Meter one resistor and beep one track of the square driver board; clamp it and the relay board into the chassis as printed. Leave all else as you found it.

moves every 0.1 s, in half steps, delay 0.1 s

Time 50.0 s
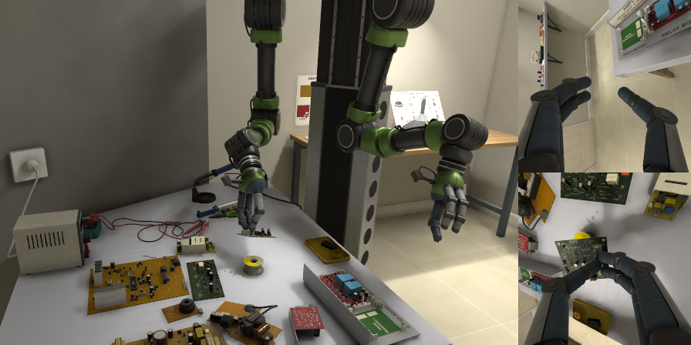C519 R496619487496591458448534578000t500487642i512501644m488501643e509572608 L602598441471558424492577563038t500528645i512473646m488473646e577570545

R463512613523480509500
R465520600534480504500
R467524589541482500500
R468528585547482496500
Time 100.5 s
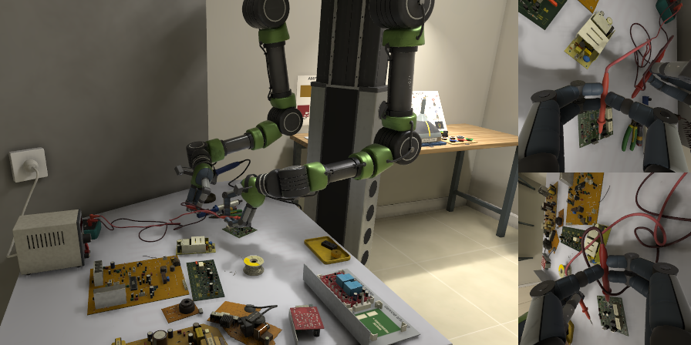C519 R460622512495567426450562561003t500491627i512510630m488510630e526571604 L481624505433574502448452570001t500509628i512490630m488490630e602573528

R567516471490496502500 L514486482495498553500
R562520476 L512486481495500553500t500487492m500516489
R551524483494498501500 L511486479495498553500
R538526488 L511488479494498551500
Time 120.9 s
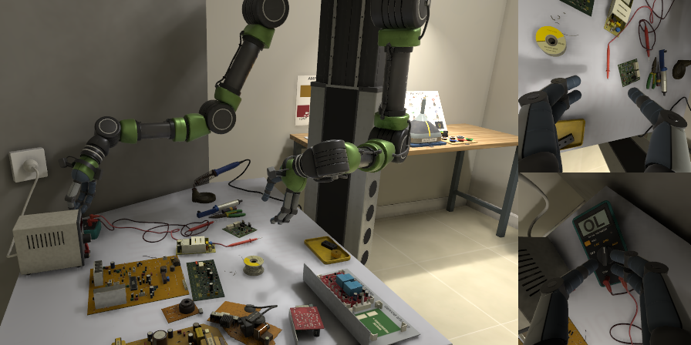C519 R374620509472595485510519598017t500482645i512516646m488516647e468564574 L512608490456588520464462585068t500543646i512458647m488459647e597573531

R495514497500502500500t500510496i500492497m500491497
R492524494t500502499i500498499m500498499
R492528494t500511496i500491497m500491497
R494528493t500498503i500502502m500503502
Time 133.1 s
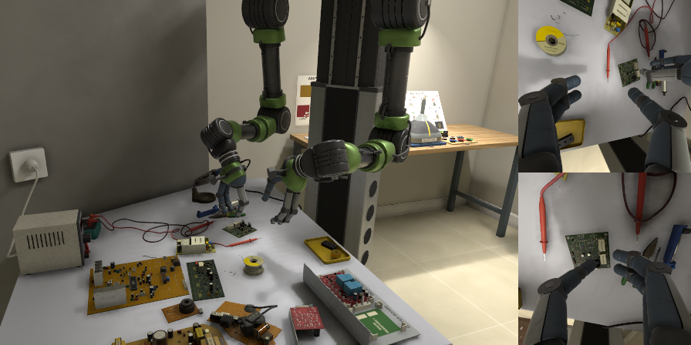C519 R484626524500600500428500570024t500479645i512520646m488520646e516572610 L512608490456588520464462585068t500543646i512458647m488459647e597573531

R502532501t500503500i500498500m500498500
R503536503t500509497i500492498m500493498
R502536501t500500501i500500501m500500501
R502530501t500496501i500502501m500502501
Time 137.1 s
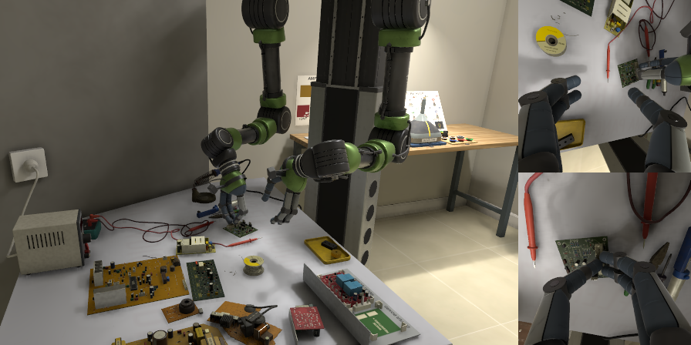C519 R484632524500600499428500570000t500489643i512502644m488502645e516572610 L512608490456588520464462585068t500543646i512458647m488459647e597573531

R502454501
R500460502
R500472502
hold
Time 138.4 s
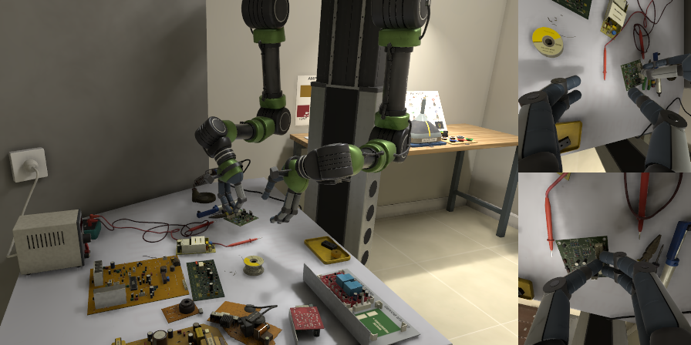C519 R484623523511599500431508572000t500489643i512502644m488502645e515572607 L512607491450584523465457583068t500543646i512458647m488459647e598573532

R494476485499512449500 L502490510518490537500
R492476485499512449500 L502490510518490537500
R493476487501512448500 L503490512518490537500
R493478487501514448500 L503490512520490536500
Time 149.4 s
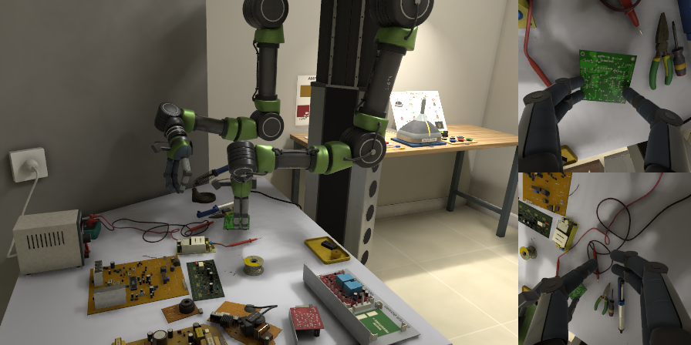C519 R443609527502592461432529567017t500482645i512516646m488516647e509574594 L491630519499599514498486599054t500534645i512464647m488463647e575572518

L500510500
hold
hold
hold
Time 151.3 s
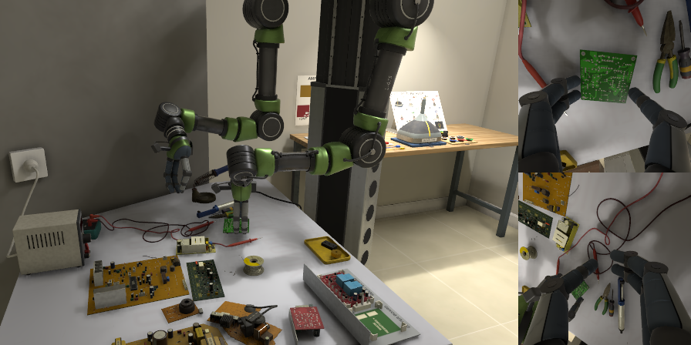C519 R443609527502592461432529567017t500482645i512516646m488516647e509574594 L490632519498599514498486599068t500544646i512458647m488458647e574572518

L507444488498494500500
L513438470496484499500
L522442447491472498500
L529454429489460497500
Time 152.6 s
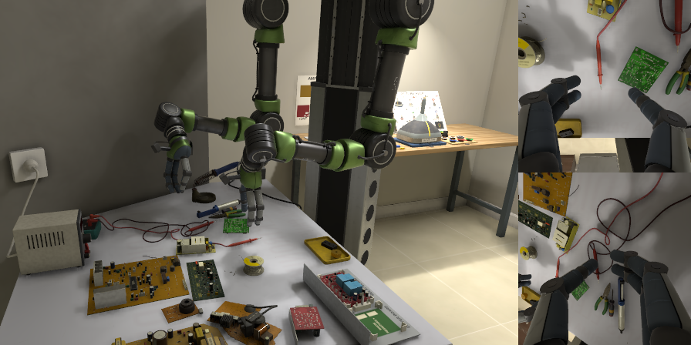C519 R443609527502592461432529567017t500482645i512516646m488516647e509574594 L497618502499600504468496594068t500544646i512458647m488458647e581573518

Rt500492503i500509503m500508503
Rt500474506i500527505m500527505
Rt500458504i500545503m500545503
Rt500456499i500547498m500548498
Rt500466495i500534495m500534495
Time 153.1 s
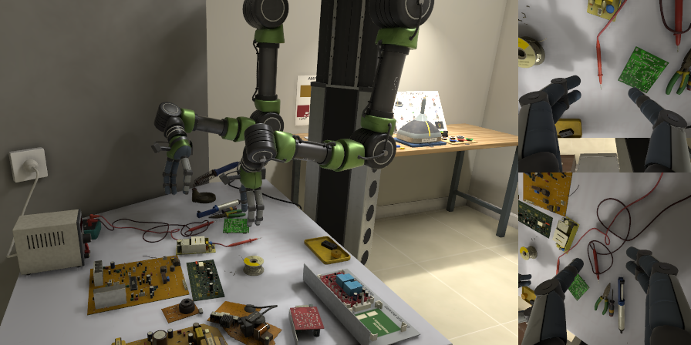C519 R443609527502592461432529567080t500451651i512548652m488548652e509574594 L497618502499600504468496595068t500544646i512458647m488458647e581573518

Rt500481495
hold
hold
hold
Lt500504501i500495501m500495501
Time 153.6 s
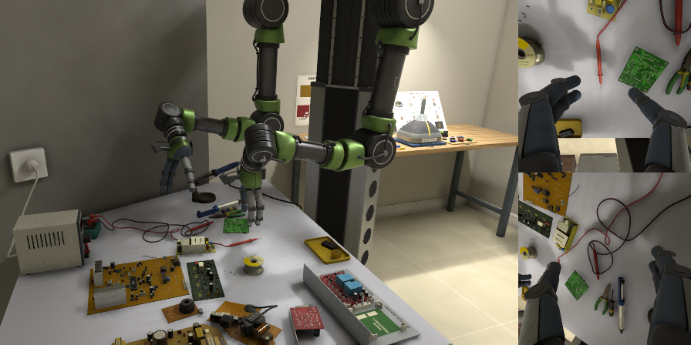C519 R443609527502592461432529567126t500425646i512573647m488573647e509574594 L497618502499600504468496595068t500544646i512458647m488458647e581573518

Lt500515502i500485502m500485502
Lt500523501i500478501m500479501
Lt500523500i500477500m500474499
Lt500519498i500481498m500481498
hold
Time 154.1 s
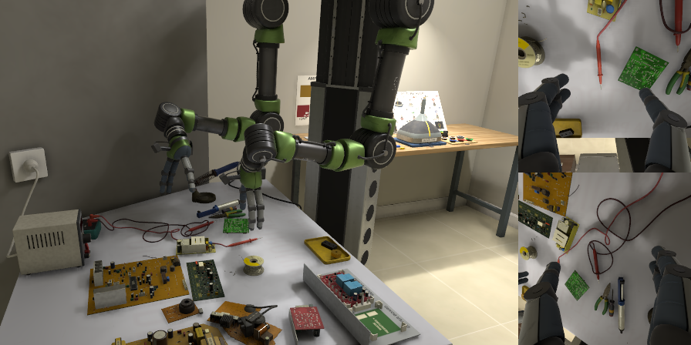C519 R443609527502592461432529567126t500425646i512573647m488573647e509574594 L497618502499600504468496595110t500565648i512437649m488438648e581573518

hold
hold
Rt500504500i500496500m500497500 Lt500496500i500503500m500504500
Rt500512500i500489500m500489500 Lt500488500i500511500m500512500
Ri500489500
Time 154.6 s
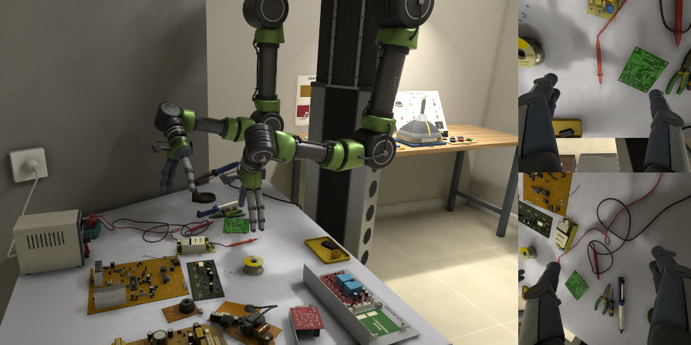C519 R443609527502592461432529567126t500426646i512572647m488573647e509574594 L497618502499600504468496595126t500575646i512427647m488428647e581573518

Rt500510499i500490499m500490499 Lt500490499i500510499m500510499
Rt500510499i500490499m500491499 Lt500490499i500509499m500510499
Rt500511500i500489500m500490500 Lt500489500i500510500m500511500
Rt500512500i500488500m500489500 Lt500489500i500511500m500512500
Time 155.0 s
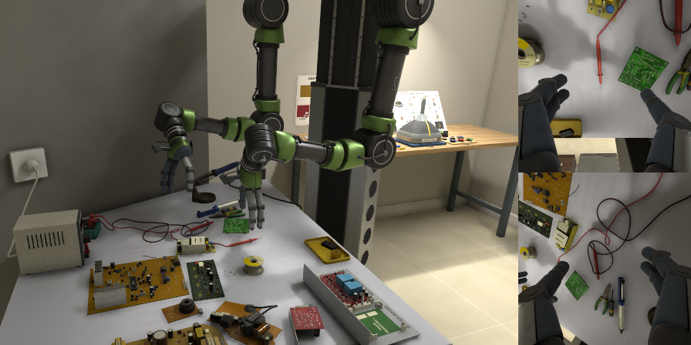C519 R443609527502592461432529567101t500440646i512558647m488559647e509574594 L497618502499600504468496595102t500560646i512441647m488442647e581573518

Rt500512499i500488498m500488500 Lt500488500i500511500m500513497
Rt500511495i500488494m500489497 Lt500489496i500511497m500512493
Rt500512489i500487488m500489491 Lt500489491i500511492m500513487
Rt500513485i500487486m500487485 Lt500487484i500512486m500512487
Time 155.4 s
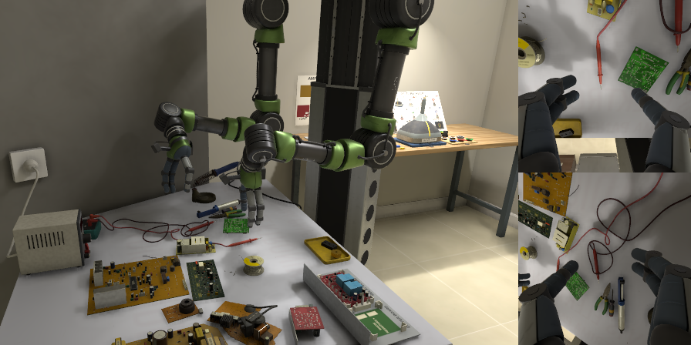C519 R443609527502592461432529567072t500455644i512543644m488545646e509574594 L497618502499600504468496595073t500546645i512454646m488458644e581573518

Rt500512489i500489490m500489487 Lt500488488i500512487m500511491
Rt500511494i500490495m500489492 Lt500489492i500511491m500510496
Rt500510498i500491498m500490497 Lt500489497i500510496m500509498
Rt500511499i500487499m500490499 Lt500490499i500509499m500513500
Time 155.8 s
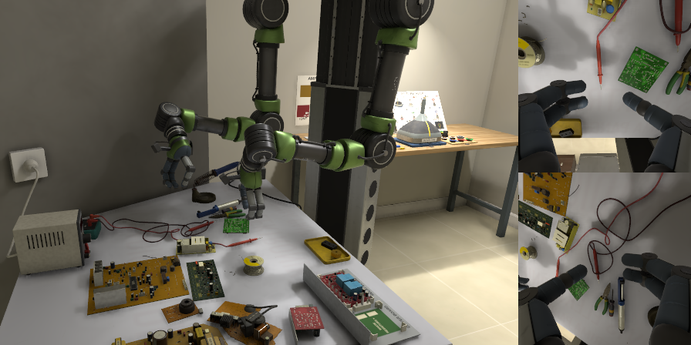C519 R443609527502592461432529567042t500470630i512528631m488530632e509574594 L497618502499600504468496595043t500531631i512470632m488472631e581573518

Rt500511500m500488500 Lt500488500i500512500m500505500
Rt500504498i500498499m500497499 Lt500495500i500505500m500505500
Rt500503500i500498500m500497500 Lt500495500i500505500m500504500
Rt500502499i500499500m500498499 Lt500499499i500501499m500502499
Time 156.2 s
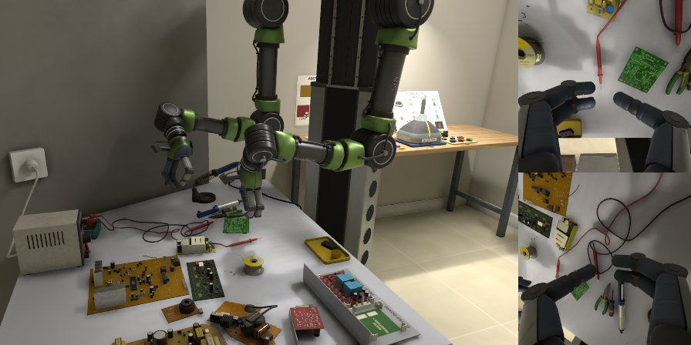C519 R443609527502592461432529567019t500482630i512517630m488519631e509574594 L497618502499600504468496595021t500519630i512481631m488481631e581573518

Rt500507497i500494498m500494498 Lt500495497i500504498m500504498
Rt500501500i500499500m500499500 Lt500498499i500501499m500501499
Rt500504498i500497499m500497499 Lt500495498i500504499m500504499
Rt500498502i500500501m500499501 Lt500501502i500501501m500500501
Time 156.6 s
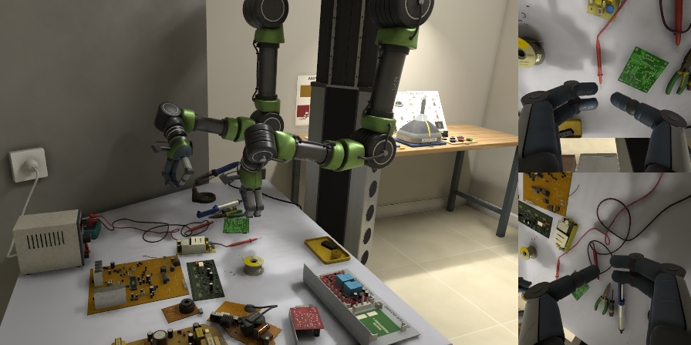C519 R443609527502592461432529567012t500486628i512515629m488516629e509574594 L497618502499600504468496595014t500516628i512484630m488485630e581573518

Rt500502500i500498500m500498500 Lt500498500i500502500m500502500
Rt500498502i500501501m500500501 Lt500502502i500500501m500499501
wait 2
R504500499 Lt500501500
R508502498502500501500 L500500500500498500500
R513506495506500500500 L498500499
R517510494511498501500 L495502495498496500500
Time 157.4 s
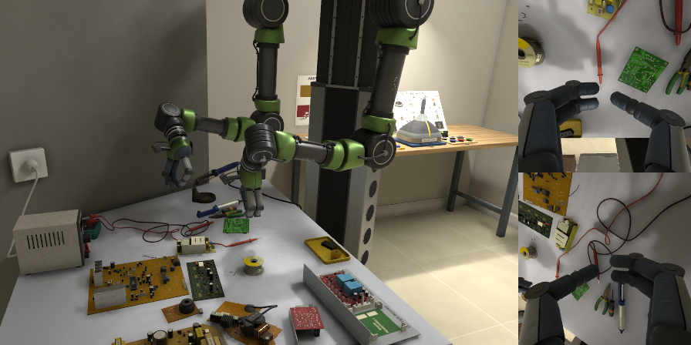C519 R443610527501592462432529567014t500484630i512515630m488515630e509574594 L497618502499600504467496594014t500516629i512485630m488486630e581573518

R520512491513498501500 L492504494498496500500
R522514488515498502500 L492504494498494499500
R522514488515498502500 L492504494498494499500
R524514488515498502500 L492504494
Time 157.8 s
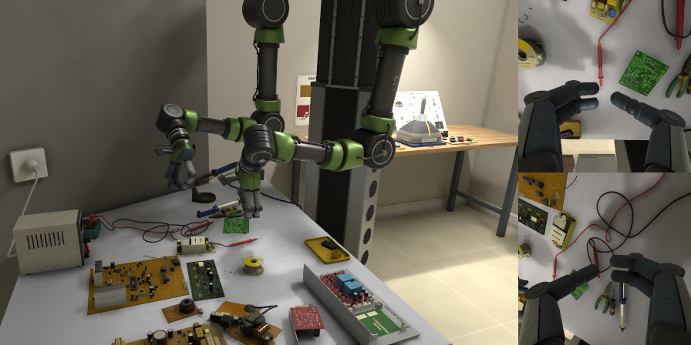C519 R446612526501595467431524568014t500484630i512515630m488515630e509574595 L495619501499600503465496594014t500516629i512485631m488486630e581573518

R524514490515498500500 L492504494498494500500
R524516490516498500500 L492504494
R524516488516498500500 L494504493498494500500
R522516488515498502500 L494504493498494500500
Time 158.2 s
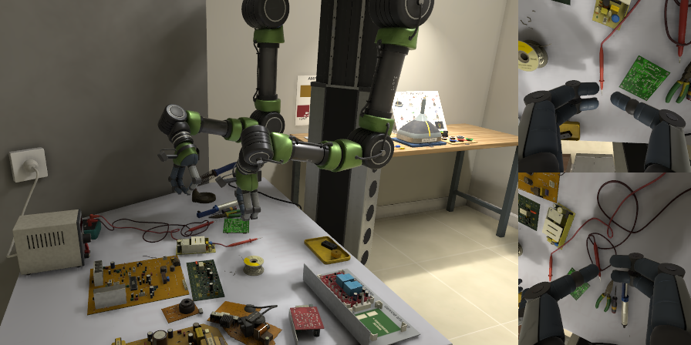C519 R449614524501597475430518569014t500484630i512515630m488515630e509574595 L494619500499600503463497593014t500516629i512485631m488486630e580573517

R522516488515498502500 L494504493
R524514488515498500500 L493504496498494499500
R524514488515498500500 L493504496
R524514488515498500500 L492504494498494500500
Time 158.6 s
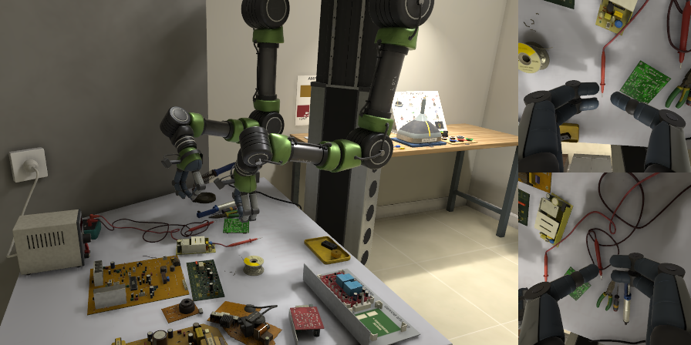C519 R452617522500599484429512570014t500484630i512515630m488515630e508574595 L493620499499600502460498592014t500516629i512485631m488486630e579573517

R524516488515498502500 L492504494498494500500
R524516490517498502500 L492504494
R522516490515498500500 L492504494498496500500
R520516491515498500500 L493504496498496500500
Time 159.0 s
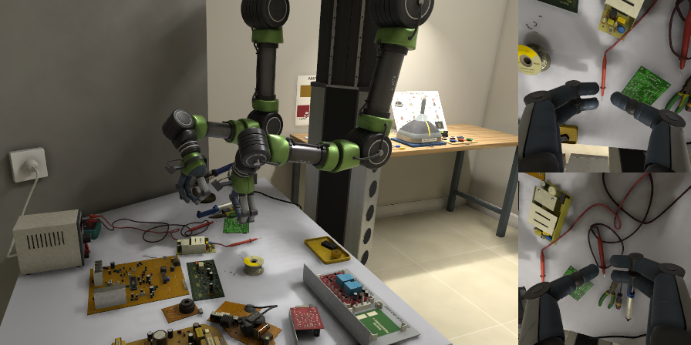C519 R456619520500600492429505570014t500484630i512515630m488515630e507574594 L491621498500600501457499590014t500516629i512485631m488486630e578573517

R516518492 L495508495
R513518495508500500500 L497512497500496500500
R507518496 L500516498
R504520499 L502518500
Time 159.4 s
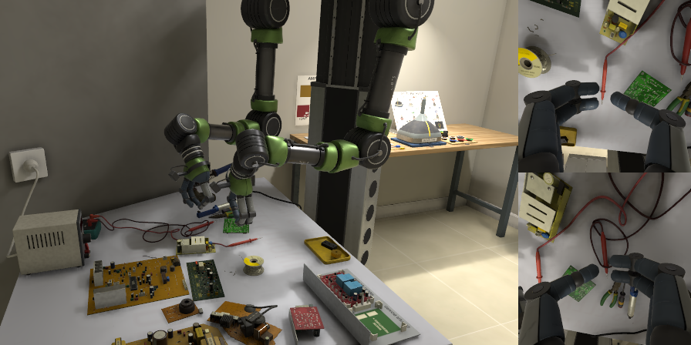C519 R458622519500600499428501569014t500484630i512515630m488515630e506574593 L490622497500600500456500590014t500516629i512485631m488486630e577573516

R502520500 L502520501
R502520501 L502520501
R502520501 L502520501
R502520501 L502520501
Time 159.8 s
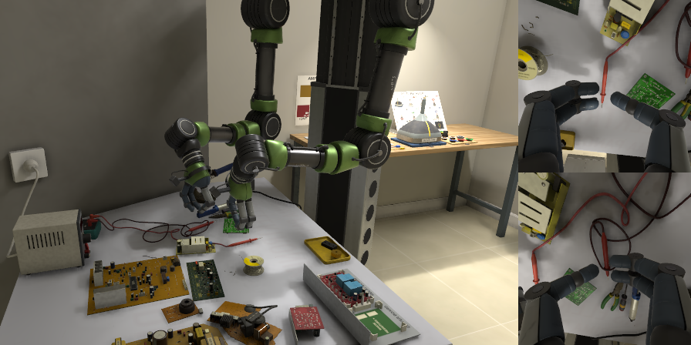C519 R459626519500600500428500570014t500484630i512515630m488515630e506574593 L490625497500600500455500589014t500516629i512485631m488486630e577573516

R502520501 L502522501
R500520502 L500522502
R500522502 L500520500
R500520500 L500520500
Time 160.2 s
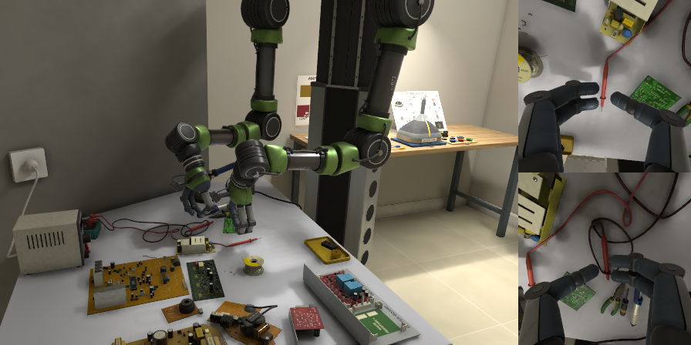C519 R459629519500600500428500570014t500484630i512515630m488515630e506574593 L490629497500600500455500589014t500516629i512485631m488486630e577573516

R502516500 L500516500
R502512500 L502512501
L502506501
hold
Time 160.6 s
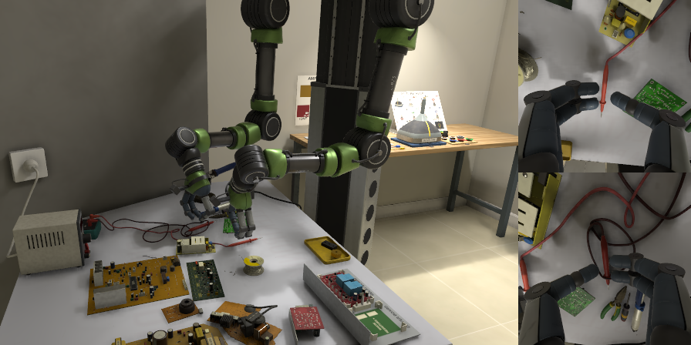C519 R459632519500600500428500570014t500484630i512515630m488515630e506574593 L490632497500600500455500589014t500516629i512485631m488486630e577573516

hold
hold
R500510502
R501520504
R501530504
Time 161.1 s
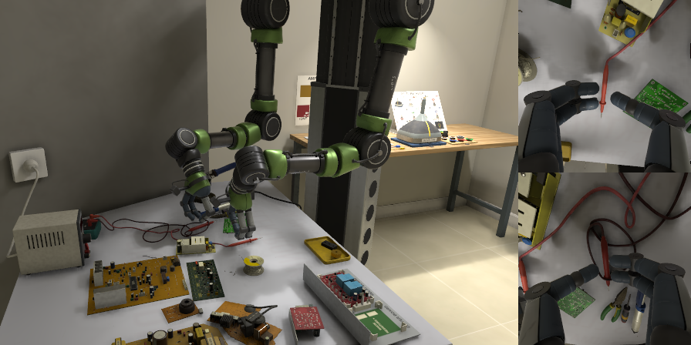C519 R459633519500600500428500570014t500484630i512515630m488515630e506574593 L490632497500600500455500589014t500516629i512485631m488486630e577573516

R501532506
R503528503
R502522501
R502516501
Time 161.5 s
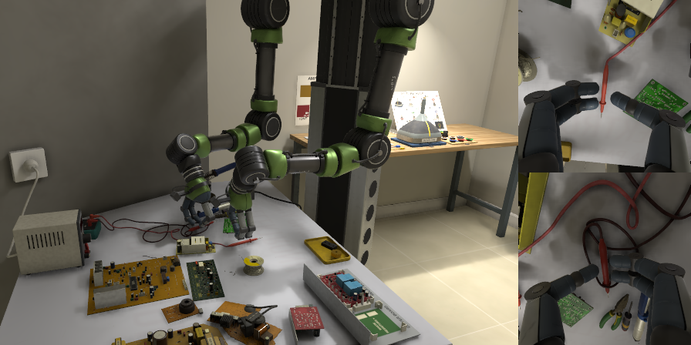C519 R459637519500600500428500570014t500484630i512515630m488515630e506574593 L490632497500600500455500589014t500516629i512485631m488486630e577573516

R500510500
R500506502
hold
hold
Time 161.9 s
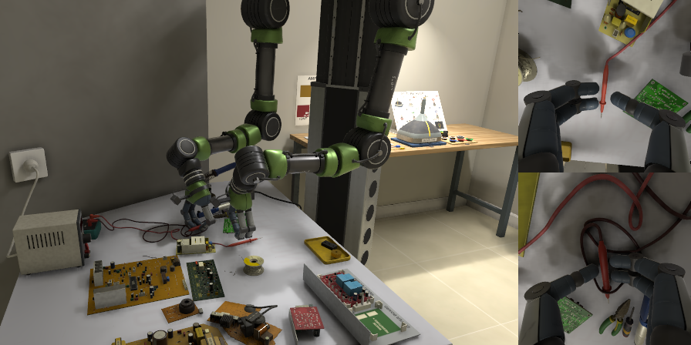C519 R459640519500600500428500570014t500484630i512515630m488515630e506574593 L490632497500600500455500589014t500516629i512485631m488486630e577573516

Rt500504500i500496500m500496500
Rt500505500i500495500m500495500
R502500500t500505500m500495500
Ri500495500m500495500
Rt500503498i500498499m500498499
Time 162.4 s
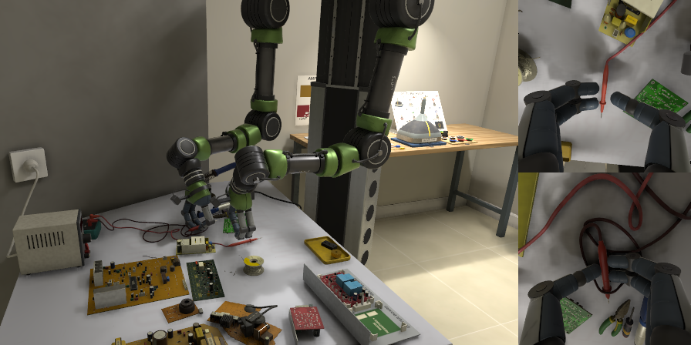C519 R459640519500600500428500570007t500487630i512512631m488512631e506574593 L490632497500600500455500589014t500516629i512485631m488486630e577573516

Rt500510493i500493496m500493496
Rt500516487i500489492m500488492
Rt500517487i500487492m500487492
Rt500516489m500486492
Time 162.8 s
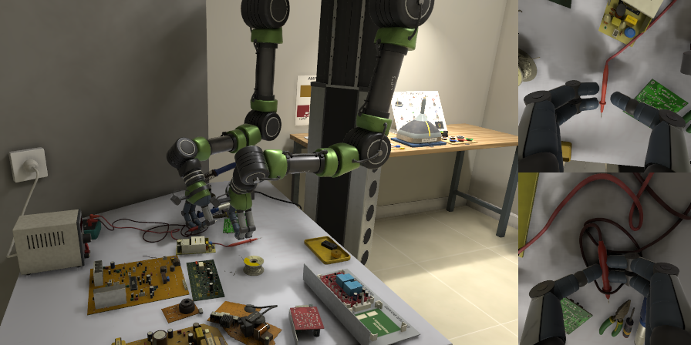C519 R459640519500600500428500570004t500490628i512510630m488511630e506574593 L490632497500600500455500589014t500516629i512485631m488486630e577573516

hold
Rt500514491
Ri500486492
hold
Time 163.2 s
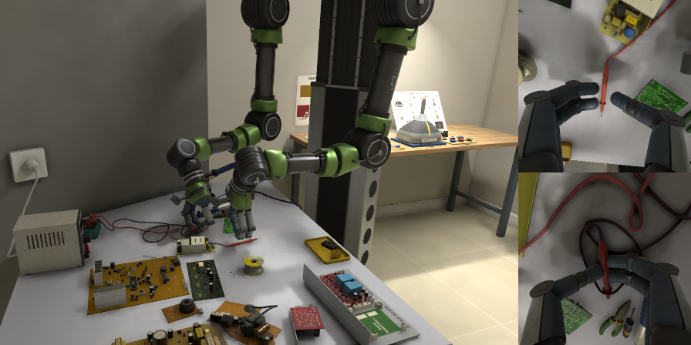C519 R459640519500600500428500570003t500491627i512511630m488511630e506574593 L490632497500600500455500589014t500516629i512485630m488486630e577573516

hold
R500494502
R502490501
R502480501
R502470501
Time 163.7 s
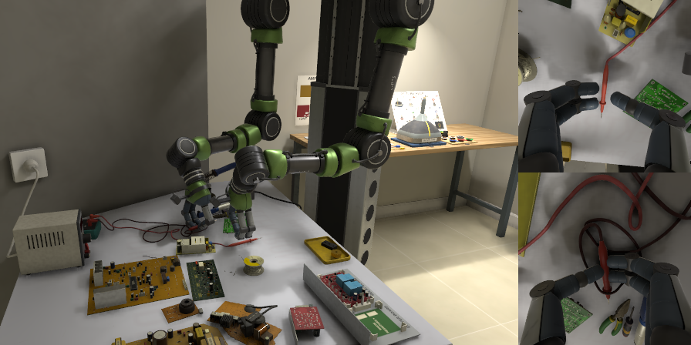C519 R459639519500600500428500570003t500491627i512510630m488511630e506574593 L490632497500600500455500589014t500516629i512485631m488486630e577573516

R505460503496504501500
R510456506492508502500t500513492m500486491
R521460511482516502500
R533466514474522503500
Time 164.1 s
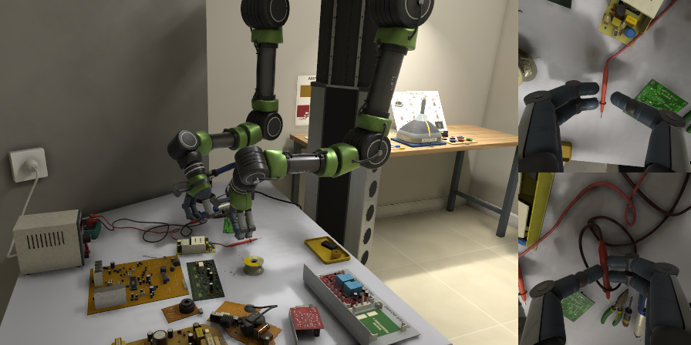C519 R459633520500600498430501571003t500491627i512510630m488510630e507574595 L490632497500600500455500589014t500516629i512485631m488486630e577573516

R540472519468528504500 L502500501
R545474522464530505500 L502502501
R545476522462532505500 L502508500
R547476521462532504500 L500514500
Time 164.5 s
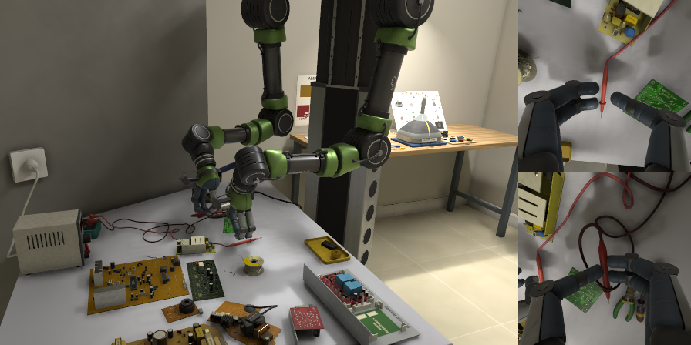C519 R465629522496598481441513579003t500490627i512510630m488510630e517572604 L490632497500600500455500589014t500516629i512485631m488486630e577573516

R546476519462534504500 L500518500
R546478519462534504500 L500522500
R545478522462534505500 L500522500
R547478521460532506500t500515489i500487492m500487492 L500520500
